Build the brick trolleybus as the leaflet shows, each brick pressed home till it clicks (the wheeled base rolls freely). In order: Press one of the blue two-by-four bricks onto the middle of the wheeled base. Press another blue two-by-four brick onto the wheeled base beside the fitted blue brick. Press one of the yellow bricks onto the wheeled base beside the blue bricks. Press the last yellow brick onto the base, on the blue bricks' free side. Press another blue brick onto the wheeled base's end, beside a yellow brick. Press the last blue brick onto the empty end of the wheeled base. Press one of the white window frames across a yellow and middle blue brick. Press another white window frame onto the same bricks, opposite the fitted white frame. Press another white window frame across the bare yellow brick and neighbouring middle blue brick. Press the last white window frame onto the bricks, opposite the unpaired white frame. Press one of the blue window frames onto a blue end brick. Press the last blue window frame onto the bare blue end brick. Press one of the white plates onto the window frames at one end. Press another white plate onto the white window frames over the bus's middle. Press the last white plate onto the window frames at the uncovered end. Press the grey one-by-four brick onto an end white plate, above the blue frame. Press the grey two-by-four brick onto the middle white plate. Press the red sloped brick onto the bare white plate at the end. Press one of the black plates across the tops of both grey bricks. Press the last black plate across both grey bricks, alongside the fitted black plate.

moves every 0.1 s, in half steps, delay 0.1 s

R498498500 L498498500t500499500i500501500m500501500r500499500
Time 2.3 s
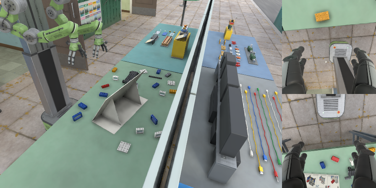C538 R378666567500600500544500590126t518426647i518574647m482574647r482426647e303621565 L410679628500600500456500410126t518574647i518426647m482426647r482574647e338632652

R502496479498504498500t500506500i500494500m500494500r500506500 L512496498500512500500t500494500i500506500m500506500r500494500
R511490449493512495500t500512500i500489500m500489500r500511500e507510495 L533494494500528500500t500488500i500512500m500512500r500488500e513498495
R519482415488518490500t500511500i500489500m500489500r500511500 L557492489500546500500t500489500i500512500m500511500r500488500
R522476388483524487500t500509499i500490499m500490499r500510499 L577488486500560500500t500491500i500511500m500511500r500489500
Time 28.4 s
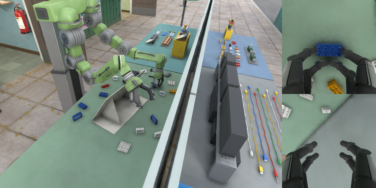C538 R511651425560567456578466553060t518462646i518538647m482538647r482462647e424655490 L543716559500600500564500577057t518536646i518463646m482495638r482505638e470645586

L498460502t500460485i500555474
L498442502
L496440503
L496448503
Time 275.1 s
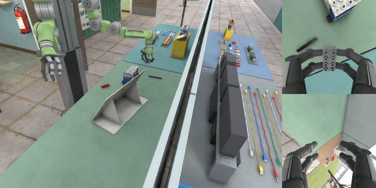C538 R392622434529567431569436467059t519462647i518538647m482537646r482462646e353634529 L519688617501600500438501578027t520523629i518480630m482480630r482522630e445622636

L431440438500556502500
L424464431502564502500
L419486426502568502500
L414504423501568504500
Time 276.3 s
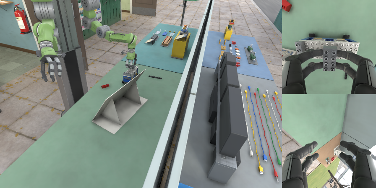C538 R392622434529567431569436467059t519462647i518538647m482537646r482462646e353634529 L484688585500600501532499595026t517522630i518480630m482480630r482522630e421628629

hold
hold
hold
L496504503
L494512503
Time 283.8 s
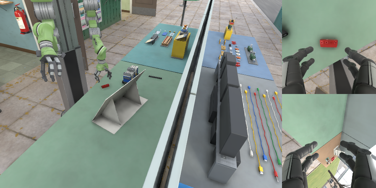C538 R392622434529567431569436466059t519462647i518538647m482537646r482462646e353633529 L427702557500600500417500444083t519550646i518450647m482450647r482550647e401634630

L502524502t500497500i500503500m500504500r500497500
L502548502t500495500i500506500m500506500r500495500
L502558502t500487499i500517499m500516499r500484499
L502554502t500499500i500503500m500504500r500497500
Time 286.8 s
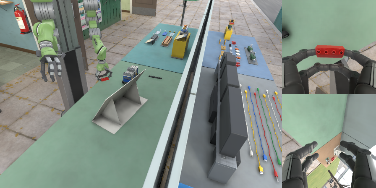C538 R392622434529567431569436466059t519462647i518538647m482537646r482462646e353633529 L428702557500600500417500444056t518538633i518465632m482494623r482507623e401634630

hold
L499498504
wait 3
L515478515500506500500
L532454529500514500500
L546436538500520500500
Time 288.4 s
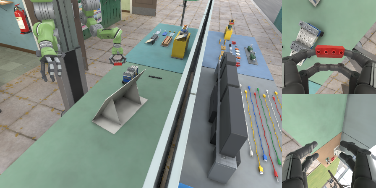C538 R392622434529567431569436467059t519462647i518538647m482537646r482462646e353633529 L458677581500600498401499485056t518538633i518465632m482494623r482507623e406628636

L587506571500536498500
L587512571500536498500
L584518568500536498500
L577526561500532498500
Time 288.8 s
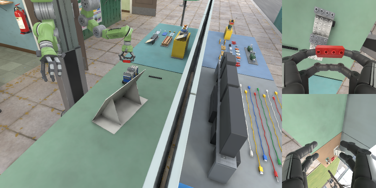C538 R392622434529567431569436467059t519462647i518538647m482537646r482462646e353633529 L478678596499600498401500512056t518538633i518465632m482494623r482507623e413630636

L565534553499528496500t500471486i500539479
L544538537501518496500
L524536520502510498500
L510522508
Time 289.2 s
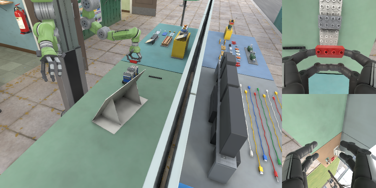C538 R392622434529567431569436467059t519462647i518538647m482537646r482462646e353633529 L491685607500600497405501532056t519538633i518465632m482494623r482507623e421634637

hold
hold
hold
hold
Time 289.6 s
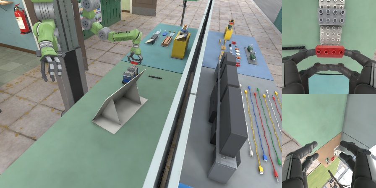C538 R392622434529567431569436467059t519462647i518538647m482537646r482462646e353633529 L493688608500600498406501534056t519538633i518465632m482494623r482507623e421635637

hold
hold
L496504501
L494512501502502498500
L496524501
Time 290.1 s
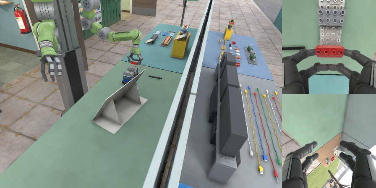C538 R392622434529567431569436467059t519462647i518538647m482537646r482462646e353633529 L493689607500600498406501534056t519538633i518465632m482494623r482507623e421635637

L498530500
L500524502
L498514502
L498506502
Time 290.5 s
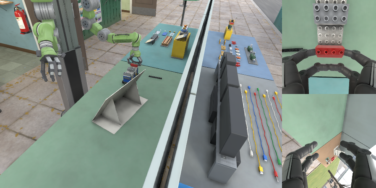C538 R392622434529567431569436467059t519462647i518538647m482537646r482462646e353633529 L493694607501600499406501535056t519538633i518465632m482494623r482507623e420638637

L498504502
L496502503
L496502503
L498504502
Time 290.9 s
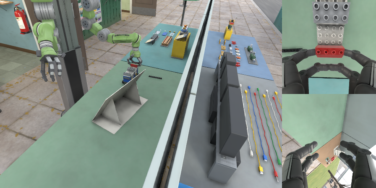C538 R392622434529567431569436467059t519462647i518538647m482537646r482462646e353633529 L492695607501600498406502534056t519537633i518465632m482494623r482507623e420638637

L502504502
L500510502
L498516502
L498522502
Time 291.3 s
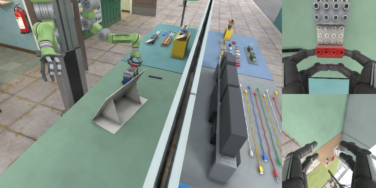C538 R391622434529567431569436467059t519462647i518538647m482537646r482462646e353633529 L492695607501600498406502534056t519538633i518466631m482494623r482507623e420638637

L498530502
L498532502t500471488i500538481r500492495
L498530502
L497530505
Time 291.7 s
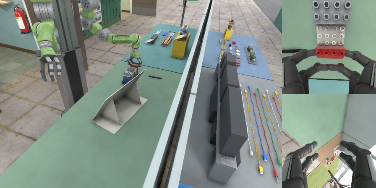C538 R391622434529567431569436467059t519462647i518538647m482537646r482462646e353633529 L493697607502600497406502534056t517538631i518466630m482494623r482507623e421639637

L497528505
L499516504
L498504502
L498504502
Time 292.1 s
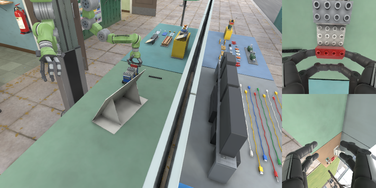C538 R391622434529567431569436467059t519462647i518538647m482537646r482462646e353633529 L493697607501600497406502534056t516538631i518466630m482494623r482507623e421639637

hold
hold
hold
hold
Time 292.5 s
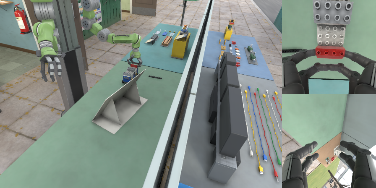C538 R392622434529567431569436466059t519462647i518538647m482537646r482462646e353633529 L493696607501600498406502534056t516538632i518466630m482494623r482507623e420639637

hold
Lt502471487i500538481
Lt502477493i500529489m500505497r500494496
Lt500493499i500510499m500502499r500498499
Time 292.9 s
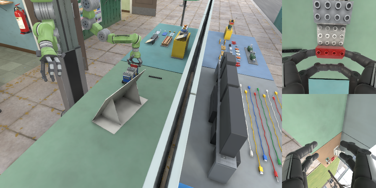C538 R392622434529567431569436466059t519462647i518538647m482537646r482462646e353633529 L493696607501600498406502534056t518539632i518466630m482494623r482507623e420639637

Lt498500501i500501502m500499500r500501500
L496506503t498501502i500499503
Li500499504m500498500r500502500
Lt499501504i500499504m500497500r500502500
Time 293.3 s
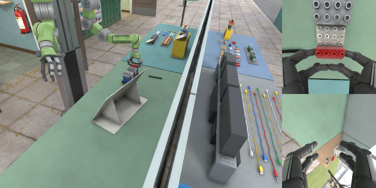C538 R392622434529567431569436466059t519462647i518538647m482537646r482462646e353633529 L492697607501600498406501534061t516541634i518463633m482493623r482508624e420639637

Lt498504508i500496508m500490502r500509502
Lt500508511i500494513m500477510r500522510
Lt502511508i500488510m500470522r500531522
Lt503505504i500493505r500525518
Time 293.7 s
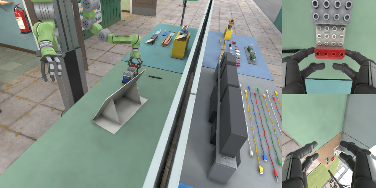C538 R392622434529567431569436467059t519462647i518538647m482537646r482462646e353633529 L492697607501600499406501534075t515547644i518456644m482478630r482522631e420639637

Li500499501m500485511r500516511
Lt502497501i500503500m500492504r500507503
Lt501495500
hold
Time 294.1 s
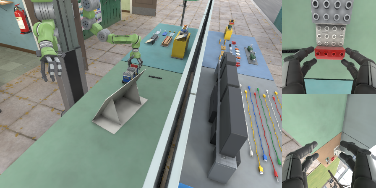C538 R392622434529567431569436467059t519462647i518538647m482537646r482462646e353633529 L492697607501600499406501534080t518549647i518453647m482456646r482544646e420639637

Lm500499500
hold
L498492502
L498470502
L498442502
